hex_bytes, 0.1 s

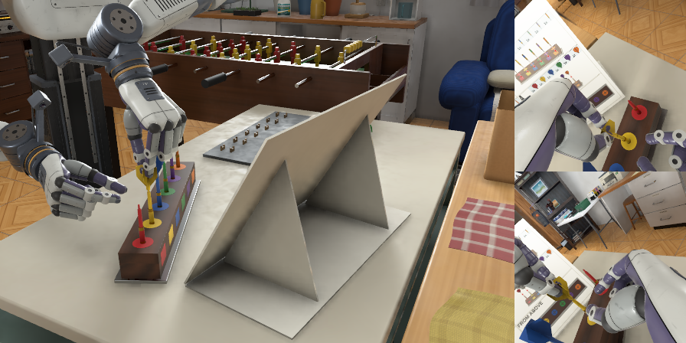R -230 342 708, 96 28 -4, -4 0 -100, 7, tips 15 31 124, 15 63 126, 7 43 74, -10 40 66, -22 39 59. L -169 299 703, -6 100 -4, -74 -1 68, 0, tips 15 -32 124, 17 -46 124, 6 -45 63, -11 -43 56, -22 -42 51. Base. Camera 448, 0 40 92, 100 0 0

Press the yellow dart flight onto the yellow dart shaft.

800800800800800800EB48008008008008008008008008008008008008008008008007F68187F1804802FFF800800800800800800800800800800800800800800800800800800
